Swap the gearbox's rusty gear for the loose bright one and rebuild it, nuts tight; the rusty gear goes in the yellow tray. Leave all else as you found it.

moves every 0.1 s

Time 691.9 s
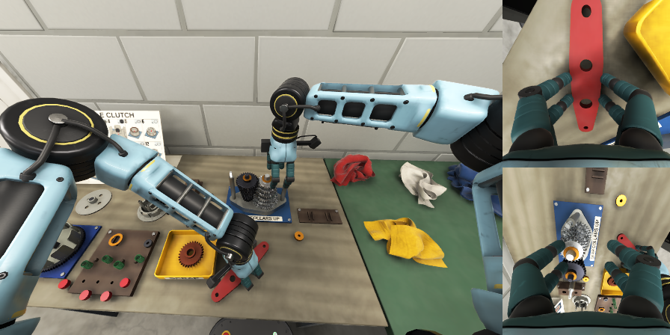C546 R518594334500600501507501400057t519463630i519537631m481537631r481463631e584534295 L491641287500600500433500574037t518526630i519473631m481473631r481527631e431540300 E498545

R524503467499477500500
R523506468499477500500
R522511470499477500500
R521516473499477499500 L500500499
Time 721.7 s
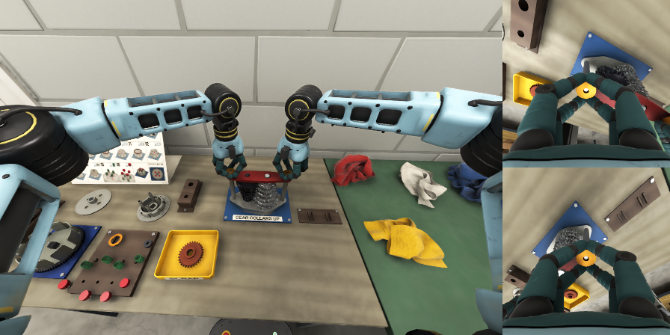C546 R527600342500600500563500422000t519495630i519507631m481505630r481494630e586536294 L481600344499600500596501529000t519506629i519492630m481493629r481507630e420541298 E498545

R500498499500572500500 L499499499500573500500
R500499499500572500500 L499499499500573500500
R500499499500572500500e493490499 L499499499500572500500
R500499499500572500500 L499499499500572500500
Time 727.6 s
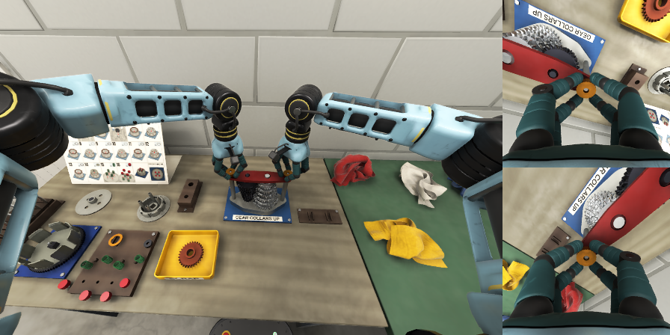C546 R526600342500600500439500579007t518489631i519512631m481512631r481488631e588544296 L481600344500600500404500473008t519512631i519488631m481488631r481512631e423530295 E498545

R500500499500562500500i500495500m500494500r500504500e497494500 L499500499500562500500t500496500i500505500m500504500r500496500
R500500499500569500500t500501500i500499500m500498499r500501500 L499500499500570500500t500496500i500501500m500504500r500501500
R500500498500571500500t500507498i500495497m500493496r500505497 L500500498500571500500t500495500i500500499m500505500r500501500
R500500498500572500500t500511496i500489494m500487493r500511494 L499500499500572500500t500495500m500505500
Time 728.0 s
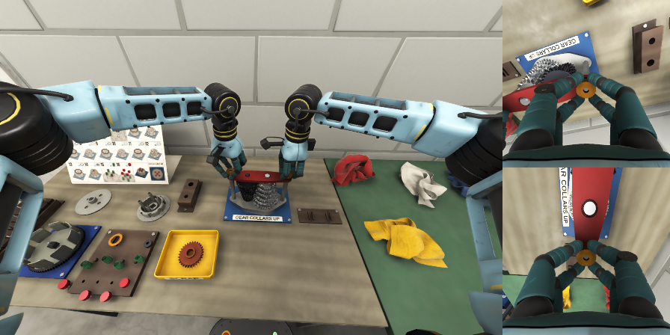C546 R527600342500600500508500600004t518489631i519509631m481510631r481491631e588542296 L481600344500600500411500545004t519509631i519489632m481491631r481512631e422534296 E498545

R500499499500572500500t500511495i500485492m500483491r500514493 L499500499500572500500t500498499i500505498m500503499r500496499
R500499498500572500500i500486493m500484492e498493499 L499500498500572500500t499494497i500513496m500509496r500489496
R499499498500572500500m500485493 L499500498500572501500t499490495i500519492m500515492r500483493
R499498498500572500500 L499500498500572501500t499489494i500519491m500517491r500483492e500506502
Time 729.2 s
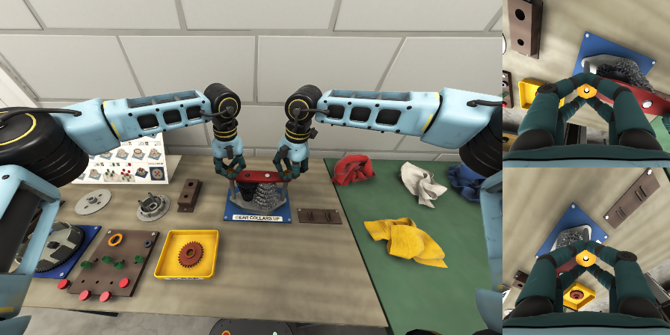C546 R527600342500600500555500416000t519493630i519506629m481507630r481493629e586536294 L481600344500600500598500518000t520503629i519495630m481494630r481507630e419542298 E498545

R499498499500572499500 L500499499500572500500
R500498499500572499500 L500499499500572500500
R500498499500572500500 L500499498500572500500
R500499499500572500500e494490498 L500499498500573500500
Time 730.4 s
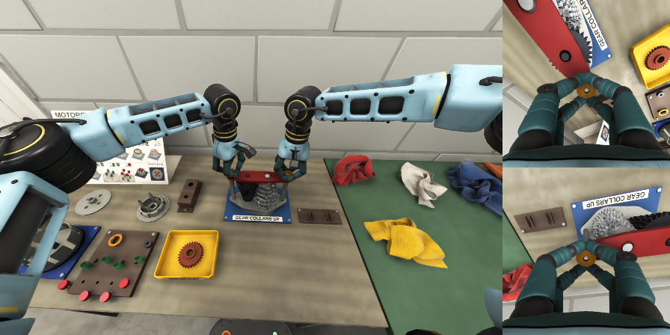C546 R526601342500600500404500527000t519493629i519506629m481507630r481493629e581525291 L481600344500600500437500422000t520503629i519495630m481494630r481507630e419547299 E498545

hold
hold
hold
hold
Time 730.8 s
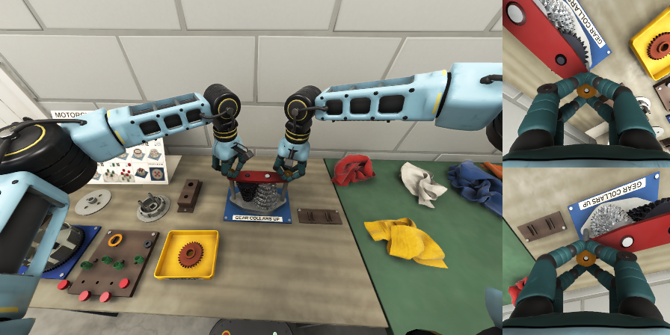C546 R526601341500600500406500535000t519493629i519506629m481507630r481494629e581524291 L481600344500600500430500428000t520503629i519495630m481494630r481507630e419547299 E498545

R500494498500493500500t499506497i500490495m500489494r500510495 L499495498500493500500t499495498i500512494m500512494r500488494
R500490498500483500500t499501500i500498499m500496498r500502499 L499491498500483500500t499502499i500504497m500504497r500496497
R500490498500465500500t499494501i500506501m500505500r500494501 L499490498500464500500t499510501i500494500m500494500r500505500
R499491498501448500500t499492501i500508501m500508501r500492502 L499491498500447500500t499511502i500490501m500491501r500508501
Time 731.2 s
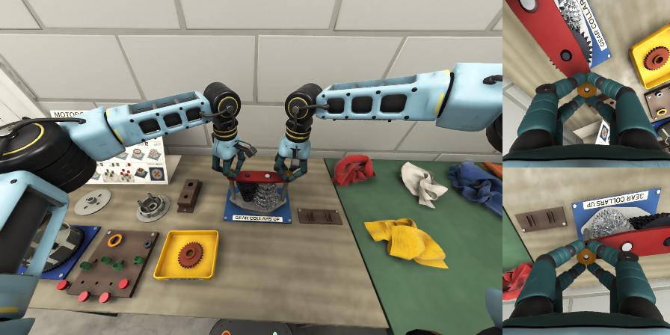C546 R527599341500600500401500512005t519489630i519511631m481510630r481490630e581525290 L481599344500600500449500414001t519509630i519492630m481491630r481510630e419547298 E498545

R499493498501436500500t499492501i500507501m500508501r500492502 L499492498501435500500t499510502i500490501m500491501r500508501
R499498498500431500500 L499498498500431500500t499506501i500492501r500506501
R500502500500430499500t500499500i500502500m500502500r500498500 L500502500500430500500t500502500i500497500m500498500r500502500e502495499
R500503501500430500500 L500503500500430500500i500501500
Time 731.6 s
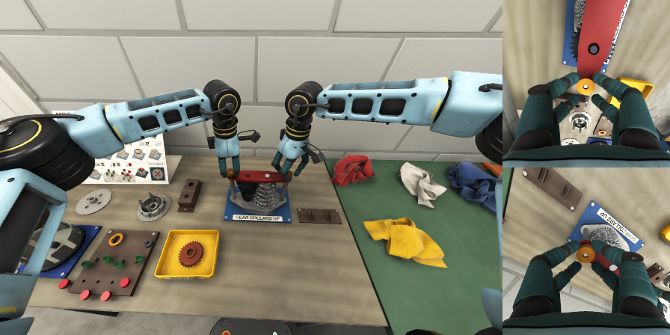C546 R526598342500600500421500438016t518484631i519515631m481516631r481485631e584529292 L481598344500600500525500403017t519516631i519483631m481484631r481516631e419545299 E498545

R500502499500430500500e502510504 L500502499501429500500t500499500i500501500
R500502498500430500500 L499501498501429500500i500501500
R500501498501429500500 L499501498501429499500
R500502498501429500500 L499502499500430499500
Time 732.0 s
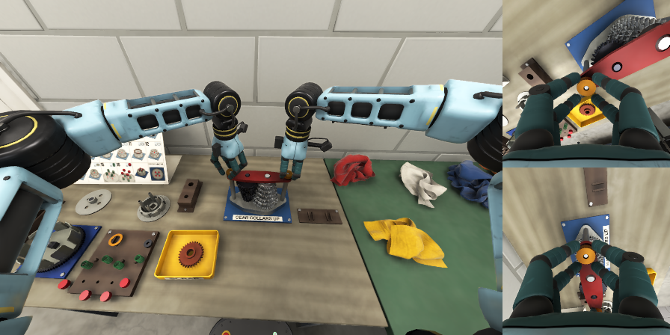C546 R527599342500600500491500400015t518484631i519516631m481515631r481485631e585532293 L481599344500600500588500452015t519516631i519484631m481484631r481516631e419543299 E498545

R499502499500430500500 L500502499500430499500
R499502499500430500500 L500502499500430500500e503494499
R500502499500430500500e501509503 L500502499500429500500
R500502498500430500500 L500502498500429500500
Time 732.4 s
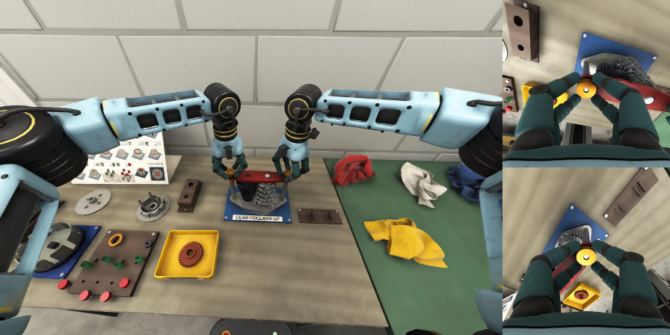C546 R526600342500600500565500424015t518484631i519516631m481515631r481485631e586536294 L481600344500600500595500531015t518516631i519484631m481484631r481516631e420542298 E498545

R500501498500430500500 L499501498500429500500
R500501499500430500500 L499500499500430500500
R500500499500429500500e501507502 L499500499500430500500
R500500499500429500500 L500499499500430500500
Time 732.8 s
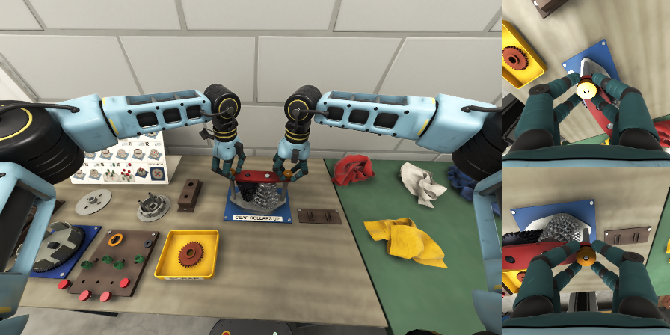C546 R527600342500600499600500495015t518484631i519516631m481515631r481485631e587539295 L481600344500600500543500590015t519516631i519484631m481484631r481516631e420540298 E498545

R500499499501430501500 L500499499500429500500
R500499499500430501500 L500499498500429500500
R500499499500430500500e500506502 L500499499500429500500e505491498
R500499499500430500500 L500499499500430500500
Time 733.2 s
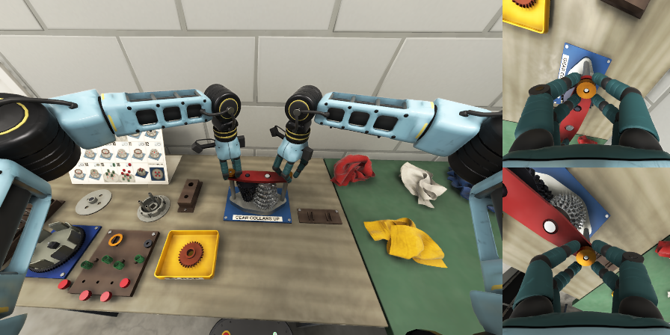C546 R527600342500600500572500569015t518484631i519516631m481515631r481485631e587541295 L481600344500600500464500593015t518516631i519484631m481484631r481516631e421537297 E498545

R499500498500430500500 L499499499500430500500
R499500498500430500500 L499499499500430500500
R500500499500429500500e499505502 L499500499500429500500
R500499499500429500500 L500500499501429500500
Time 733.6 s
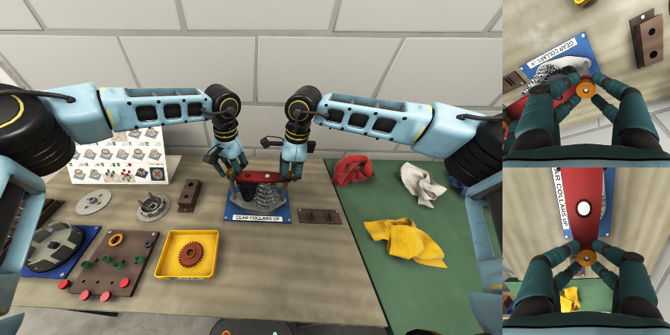C546 R527601342500600500500500600015t518484631i519516631m481515631r481485631e588543296 L481600344500600500408500538015t518516631i519484631m481484631r481516631e422534297 E498545

R500499499500430500500 L500500499501430500500
R499499499500434500500 L500499498500434500500
R499499499500452500500 L499499498500452499500
L499499498
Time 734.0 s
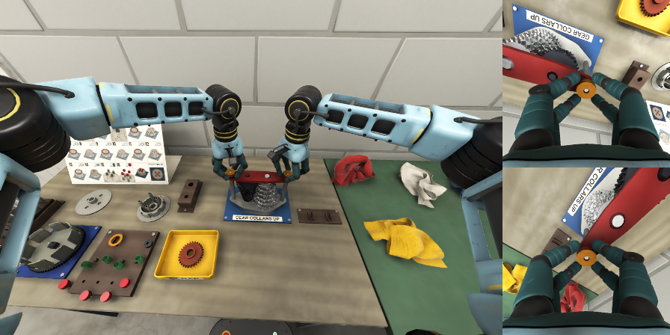C546 R526601342500600500437500577015t518484631i519516631m481515631r481485631e588545296 L481600344500600500404500471015t518516631i519484631m481484631r481516631e423531296 E498545

R499500499500490500500
hold
hold
L500499499500500500500
R500499499t500504500i500495500m500496500r500504500 Lt500495500i500505500m500505500r500496500
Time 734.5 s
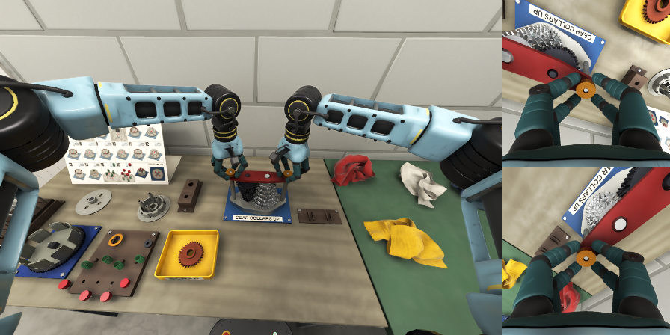C546 R526601342500600500433500574015t518484631i519515631m481515631r481485631e588545296 L481600344500600500406500467015t519515631i519484631m481484631r481515631e423531295 E498545

hold
R500498499500513500500t500504500m500496500r500504500 L499499499500512500500t500494500i500505500m500505500r500496500
R500499498500535500500t500504500i500495500m500496500r500505500e499495499 L499499499500534500500t500494500i500505500m500505500r500496500
R500499498500555500500t500502500i500499500m500495500r500502500 L499499499500555501500t500496500i500505500m500505500r500495500e499507502
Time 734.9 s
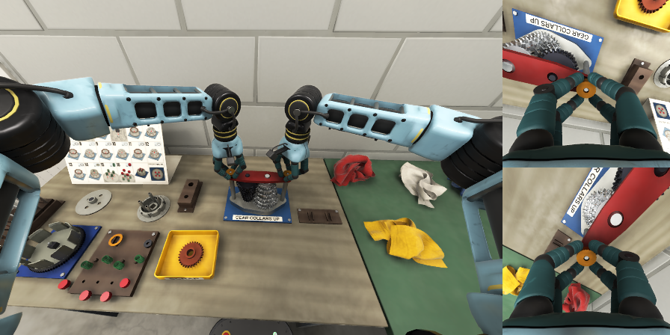C546 R526600342500600500450500587005t518489631i519510631m481512631r481490631e588545296 L481600344500600500401500488003t519509632i519489632m481490631r481511631e423531296 E498545

R500499499500566500500t500502499i500496498m500496498r500504498 L499500499500567501500t500500499i500501500m500500499
R500499499500570500500t500505498i500491496m500491496r500508496 L500500499500571500500t500497498i500505497m500504498r500497498
R500499499500572500500t500509496i500486493m500485492r500514493 L500500499500572500500t500492497i500511495m500511495r500491496
R500499499500572500500 L500500499500572500500t500489495i500517491m500517492r500486492
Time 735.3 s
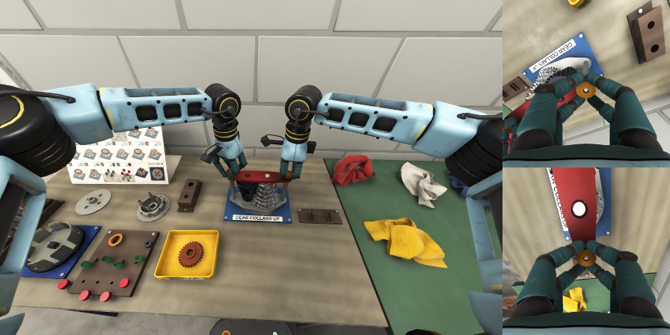C546 R527600342500600499528501596000t518491630i519507630m481508630r481492630e588543295 L481600344500600500422500563000t519506631i519490631m481492631r481509630e422534296 E498545

R500499498501572500500t500509496i500487494m500486494r500513494e498493499 L499499499500572500500t500489495i500517492r500485493
R500498498501572500500 L499499499500572500500m500514493
R500498498500572500500r500513494 L499499499500572500500
R499498498500572500500 L499499499500572500500e500506502
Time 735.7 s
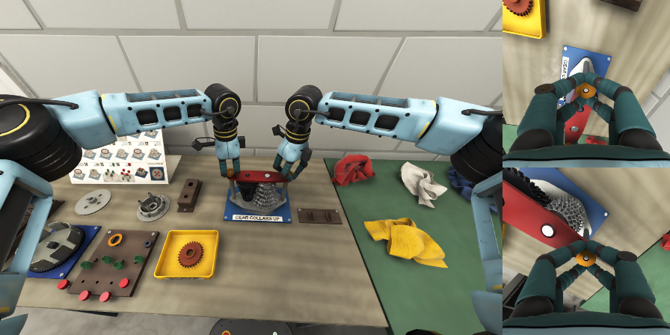C546 R527600342500600500590500544000t519492630i519507630m481508630r481493630e587540295 L481600344500600500494500600000t520504629i519492631m481495629r481505629e421538297 E498545

R500499498500572500500 L499499499500572500500
R499499498500572500500e495491500 L499499499501572500500
R499499498500572500500 L499499499501572500500
R499498498500572500500 L499499499500572500500
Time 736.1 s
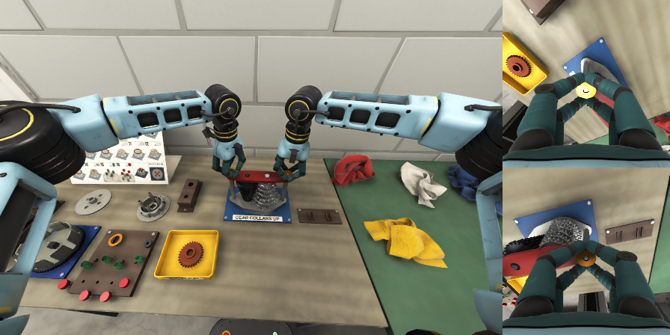C546 R526601342500600500593500464000t519492630i519507630m481507630r481493630e587538295 L481600344500600500570500572000t520504629i519492630m481495629r481505629e420540298 E498545

R500499498500572500500 L499499499500573500500
R499499499500572500500 L499499499500573500500
R499499499500572500500e495491499 L499498499500572500500
R499499499500572500500 L499499499500572500500
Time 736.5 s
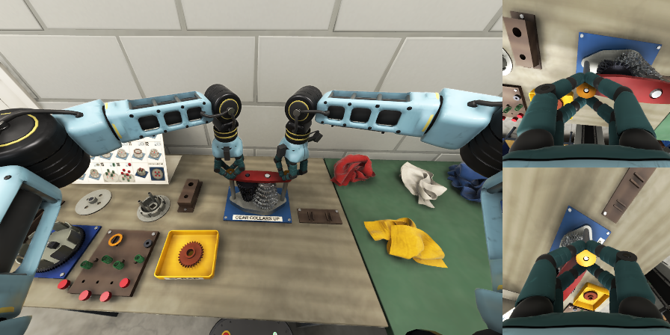C546 R526601342500600500537500407000t519492630i519507630m481507630r481493630e586536294 L481600344499600500600501497000t520504629i519492630m481496629r481505629e419543299 E498545

R500498499500572500500 L499499500500572500500
R500499499500572500500 L499499499500572500500
R500499499500572500500e494490499 L500499499500572500500e501503501
R500499499500572500500 L500499499499572500500
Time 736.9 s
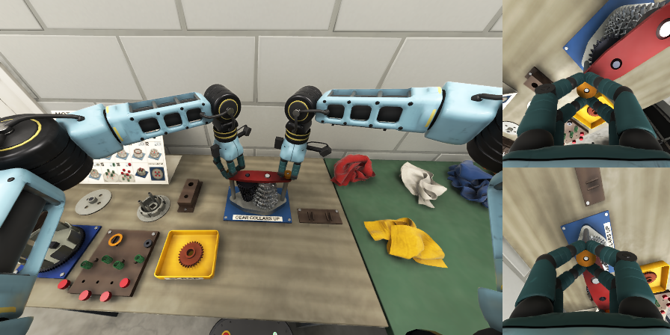C546 R527601342500600500456500410000t519492630i519507630m481507630r481493630e585533293 L481600344500600501565501424000t520504629i519492630m481496629r481506629e419545299 E498545

R500498499500572500500 L500499499499573500500
R500499498500572500500 L500499499499573500500
R500499499500573500500e492489498 L500499499500573500500
R500499498500572500500 L500499499500572500500
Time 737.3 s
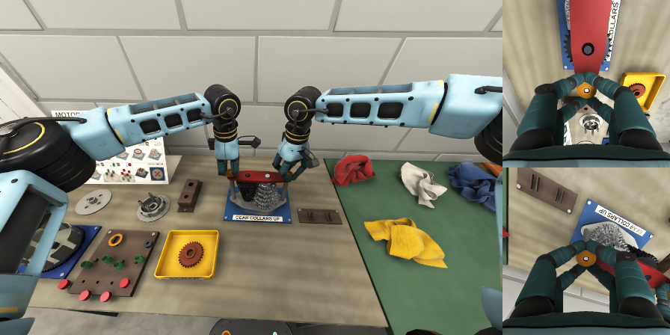C546 R527601342500600500404500472000t519492630i519507630m481508630r481493630e583529292 L481601344500600500487500401000t520504629i519492630m481496629r481506629e419546299 E498545

R500499498500572500500 L500499498500572500500
R500499498500560501500 L500499498500560500500
R500498498500538500500 L500499498500538500500
hold
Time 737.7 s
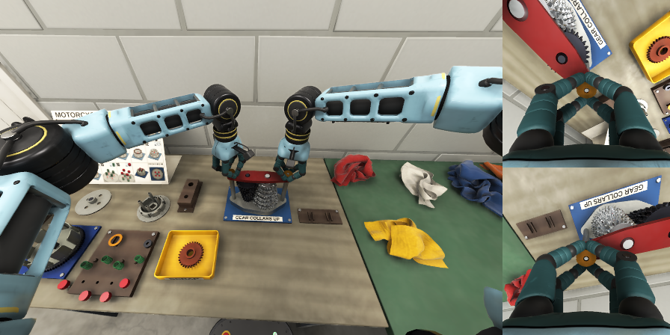C546 R527601342500600500406500533000t519492630i519507630m481508630r481493630e582525291 L481600344500600500432500427000t520504629i519492630m481496629r481505629e419548299 E498545

R500499498500505500500t499506498i501489495m501489495r501511495 Lt498494497i500513494m500508496r500491496
Rt499504498i501492496m501492496r501509496 Lt498495498i500511495m500506497r500494497
Ri501492496m501492496r501509496
Ri501492496m501491496r501509496
Ri501491496m501491496r501509496 Lt499495498
R500498498 L499499498
L499499497
